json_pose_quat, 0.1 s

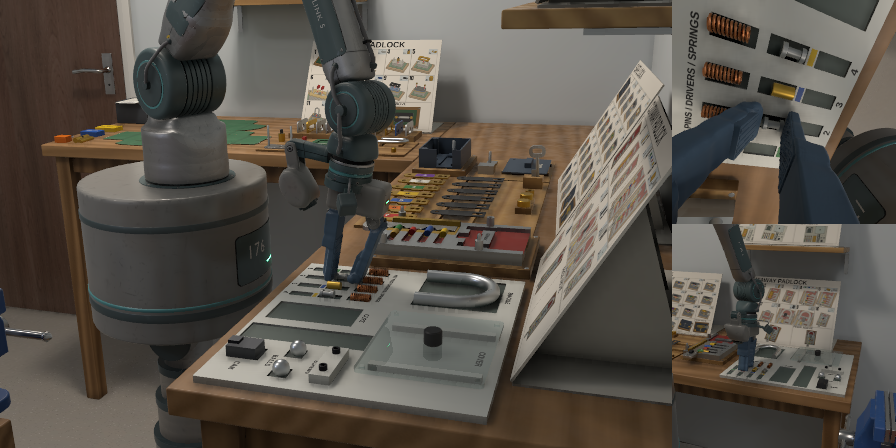R 381 -196 21, -18 0 -98, -98 0 18, 23. Base. Camera 748 -1232 423, -32 90 -29, 95 32 -3
{"arm": {"position": [0.381, -0.196, 0.021], "rotation": [0.063, 0.706, -0.703, -0.064], "gripper": 0.023}, "base": [0.000, 0.000, 0.000]}

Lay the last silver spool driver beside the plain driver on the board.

{"arm": {"position": [0.380, -0.196, 0.030], "gripper": 0.034}}
